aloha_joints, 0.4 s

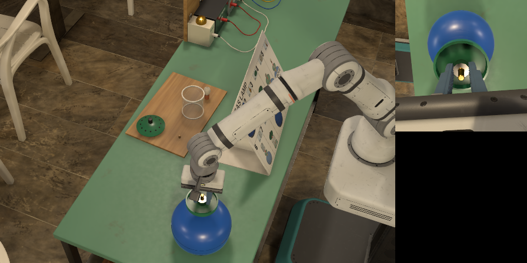R joints -46 38 82 0 60 124, 485 442 202, 0 0 -100, 98 21 0, 24. Torso joints 493. Base. Camera 227 1174 1414, 23 -60 -76, -93 -37 1
[-0.807, 0.656, 1.437, -0.005, 1.049, 2.168, 0.22, 0.493, 0.000, 0.000, 0.000]

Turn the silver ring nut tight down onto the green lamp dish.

[-0.807, 0.656, 1.435, -0.005, 1.051, 2.195, 0.33, 0.493, 0.000, 0.000, 0.000]
